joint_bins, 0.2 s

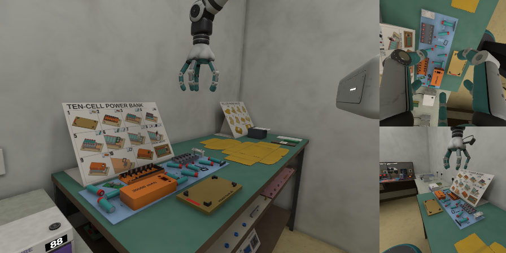R joints 10 22 102 -1 56 -141, 579 -92 338, -1 -1 -100, -66 75 0, 104, tips 0 -62 147, 57 -18 147, 34 48 147, -35 48 147, -57 -18 147. Torso joints 803. Base. Camera 221 526 305, 53 -83 -16, -84 -54 3

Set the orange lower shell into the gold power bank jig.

114 138 112 129 133 113 140 128 132 127 116 132 125 121 118 125 136 118 125 140 132 125 128 128 128 128
